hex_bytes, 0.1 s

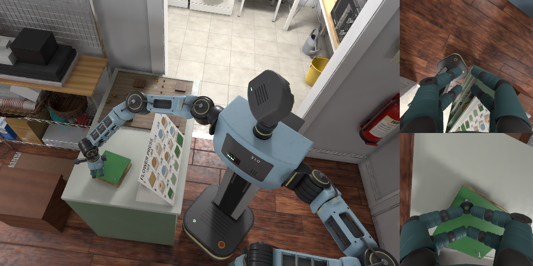R -391 1251 588, 0 100 0, -24 0 97, 10, tips 19 -12 109, 19 14 110, -19 6 108, -19 -6 108. L 240 990 117, 0 100 0, -94 1 -35, 15, tips 18 15 131, 19 -16 131, -19 -15 131, -19 16 131. Base. Camera 2142, 8 83 56, 100 -9 0

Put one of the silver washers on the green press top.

8027F881E800800800FFF800800800800800800800800800800800800800800800800800800DDA800800800800800800800800800800800800800800800
